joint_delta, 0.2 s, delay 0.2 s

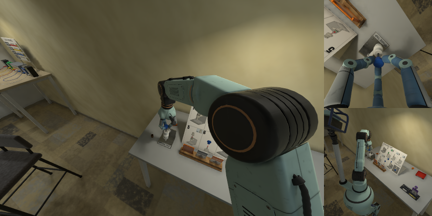R joints -29 27 81 -4 65 -57, 478 260 172, -1 0 -100, 5 100 0, 19, tips 0 -16 146, 16 9 146, -15 9 146. Torso joints 267. Base. Camera 57 223 666, 76 11 -65, 15 -99 0

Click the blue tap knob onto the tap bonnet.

R502510516499474500497t500526484i467481475m532481474 B500500500
